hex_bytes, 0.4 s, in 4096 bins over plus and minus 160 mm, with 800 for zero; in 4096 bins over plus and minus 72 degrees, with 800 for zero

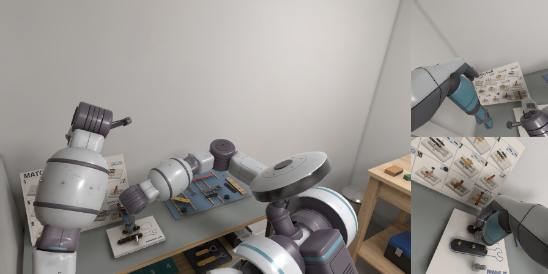R -295 835 929, -1 100 2, -30 -2 95, 12, tips 21 42 153, 34 74 154, 9 74 154. L -367 435 792, -11 97 23, 71 24 -67, 119, tips 22 14 152, 30 -130 154, 6 -130 154. Base. Camera 884, 1 40 92, 100 -3 0

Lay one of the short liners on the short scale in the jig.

7FE80A673800800800E5A800800800800800800800800800800800800800800800000800800800800800800800800800800800800
